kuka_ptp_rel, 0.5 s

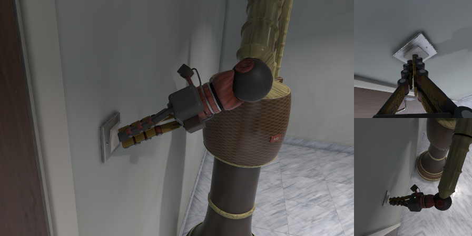R joints 48 52 7 61 -69 65 -27, 415 -774 1308, -49 -72 -50, -43 70 -58, 0. Torso joints 466. Camera 954 -999 1609, -77 50 -40, 52 85 5

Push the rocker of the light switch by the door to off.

PTP_REL {A1 0.89, A2 0.12, A3 -0.01, A4 -0.18, A5 -0.19, A6 -0.72, A7 -0.39}
GRIP(0.3)
